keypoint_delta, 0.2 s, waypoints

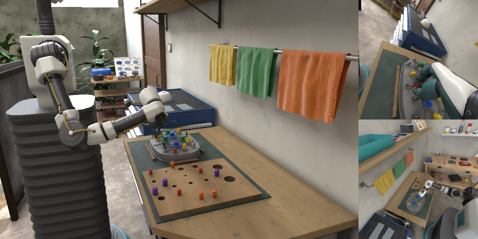R -113 426 1123, 2 100 6, 15 -6 99, 4, tips 15 36 124, 23 56 125, 6 55 126, -10 43 56, -22 42 51. Base. Camera 535, -1 31 95, 100 2 0

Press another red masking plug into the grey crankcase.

R494503512499500504498500495t500507498i499497499m499496499r500500500l500500500 B500500500
